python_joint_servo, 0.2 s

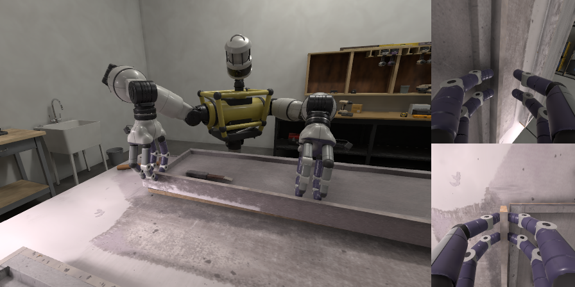R joints -7 121 4 102 -61 82 59, 544 -725 113, -2 -2 -100, -70 72 0, 12, tips 30 -17 234, 29 21 234, -29 21 234, -29 -17 234. L joints 92 -11 -72 41 -102 61 7, 977 -286 128, 42 -52 -74, 56 -49 67, 50, tips 29 38 234, 29 -38 235, -29 -38 235, -29 38 235. Torso joints 551. Camera 1395 -815 488, -87 40 -30, 43 90 -3
right.servo_j([-0.116, 2.117, 0.073, 1.787, -1.067, 1.434, 1.027])
right.gripper.move(0.012)
right.move_thumb(0.030, -0.017, 0.234)
right.move_index(0.029, 0.021, 0.234)
right.move_middle(-0.029, 0.021, 0.234)
right.move_ring(-0.029, -0.017, 0.234)
left.servo_j([1.611, -0.192, -1.256, 0.708, -1.777, 1.059, 0.117])
left.gripper.move(0.050)
left.move_thumb(0.029, 0.038, 0.234)
left.move_index(0.029, -0.038, 0.235)
left.move_middle(-0.029, -0.038, 0.235)
left.move_ring(-0.029, 0.038, 0.235)
torso.move(0.551)

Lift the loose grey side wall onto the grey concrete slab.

right.servo_j([-0.120, 2.129, 0.084, 1.777, -1.055, 1.446, 1.023])
right.gripper.move(0.000)
right.move_thumb(0.029, 0.007, 0.222)
right.move_index(0.029, -0.018, 0.215)
right.move_middle(-0.029, -0.018, 0.215)
right.move_ring(-0.029, 0.018, 0.216)
left.servo_j([1.623, -0.197, -1.287, 0.683, -1.728, 1.045, 0.096])
left.move_thumb(0.029, 0.038, 0.235)
torso.move(0.553)
